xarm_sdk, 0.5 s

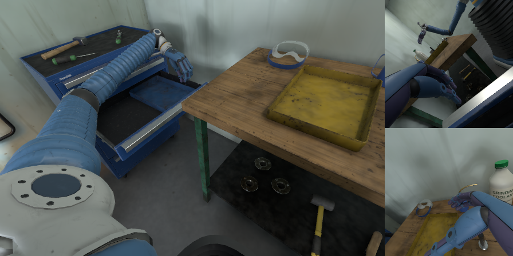R 766 -97 1123, 4 89 -45, 99 -9 -9, 116, tips 15 -27 139, 23 111 142, 6 111 142, -11 111 137. L 681 663 849, 1 -32 -95, -1 95 -32, 19, tips 14 -24 144, 23 -59 142, 6 -59 142, -11 -60 137. Head 41 37. Camera 122 61 1285, 50 52 -69, 65 -75 -9
right.set_servo_cartesian([766.1, -97.3, 1123.5, -168.8, -62.7, 74.6])
right.set_gripper_position(850)
right.move_thumb(15.0, -27.0, 138.7)
right.move_index(23.0, 110.7, 142.2)
right.move_middle(6.1, 110.9, 142.1)
right.move_ring(-10.6, 111.5, 137.5)
left.set_servo_cartesian([680.9, 663.5, 848.9, -161.3, 0.5, -179.1])
left.set_gripper_position(142)
left.move_thumb(14.5, -24.5, 144.4)
left.move_index(22.7, -59.0, 142.2)
left.move_middle(6.0, -58.7, 142.3)
left.move_ring(-10.7, -59.6, 137.2)
head.move(41.4, 37.4)

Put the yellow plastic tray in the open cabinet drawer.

right.set_servo_cartesian([765.7, -97.8, 1123.6, -168.9, -62.7, 74.7])
left.set_servo_cartesian([671.6, 575.9, 933.6, -159.7, -2.0, -167.4])
left.set_gripper_position(199)
left.move_thumb(14.5, -20.5, 144.4)
left.move_index(22.7, -61.9, 142.1)
left.move_middle(6.0, -62.3, 141.6)
left.move_ring(-10.7, -63.0, 137.3)
